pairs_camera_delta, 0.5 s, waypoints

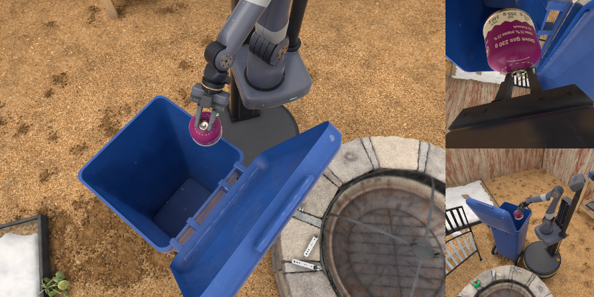R -61 -78 1012, -23 82 52, 94 32 -9, 32. Camera 1555, -3 -40 -91

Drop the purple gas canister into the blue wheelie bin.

position x=-149 y=+74 z=+102 rotation rx=-11.1 ry=+8.4 rz=+31.9 grip=-32
